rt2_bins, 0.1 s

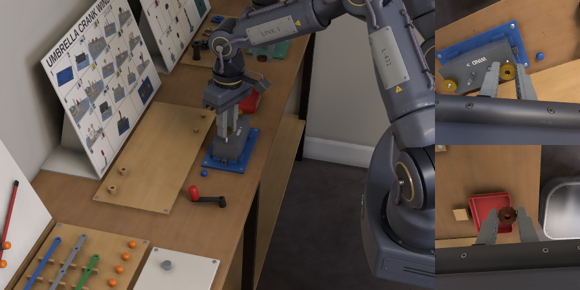R 494 -353 110, 0 0 -100, -100 -3 0, 26. L 498 -49 88, 0 0 -100, 41 91 0, 21. Base. Camera 147 1218 1010, 23 -77 -59, -96 -29 1

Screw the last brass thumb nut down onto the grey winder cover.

0 128 128 128 128 128 128 216 128 128 125 128 128 128 219 128 128 128
